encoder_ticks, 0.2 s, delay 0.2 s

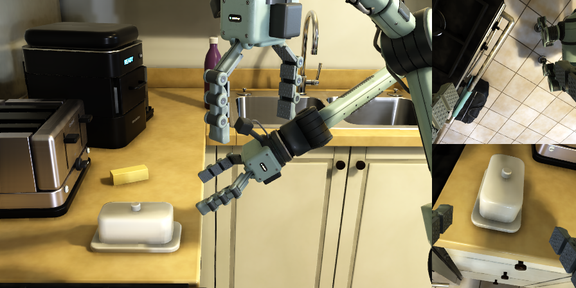R joints 143 -16 -114 84 -91 30 -105, 517 355 1009, 59 59 -55, 71 -71 0, 116. L joints 154 -10 88 73 29 115 101, 300 465 1221, 0 0 -100, 0 -100 0, 116. Torso joints 235. Camera -32 873 1403, 65 -67 -36, -71 -70 1
3672,1866,754,3009,1017,2387,854,116,3798,1931,3053,2878,2376,3358,3201,116,235

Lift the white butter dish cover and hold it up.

3618,1842,760,2957,993,2403,836,116,3798,1931,3053,2876,2376,3359,3202,116,234
